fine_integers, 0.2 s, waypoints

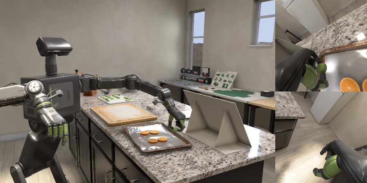R 429 -284 169, -1 0 -100, 100 0 -1, 30, tips 15 15 125, 15 78 125, 7 44 74, -9 41 66, -21 39 60. L 652 335 68, -1 0 -100, -98 18 1, 17, tips 18 -24 107, 18 -67 108, 6 -44 66, -10 -41 59, -21 -41 53. Base. Camera 1196 -850 534, -55 81 -18, 83 56 0
42870,-28394,16945,-22182,-22237,108,3026,1549,1547,12490,1532,7758,12546,656,4388,7432,-948,4053,6603,-2103,3865,5987,65223,33504,6836,20142,-24050,-49,1718,1796,-2364,10656,1773,-6733,10822,640,-4431,6617,-956,-4123,5923,-2138,-4090,5336,0,0,0

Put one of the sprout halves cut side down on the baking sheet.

42852,-28415,16955,-22184,-22241,108,3014,1553,1555,12491,1535,7763,12544,654,4414,7367,-950,4060,6597,-2053,3874,5917,66981,31770,6817,20187,-24117,4,1356,1785,-2543,10511,1824,-6364,10684,642,-4433,6608,-965,-4080,5990,-2113,-4096,5323,2,-3,0
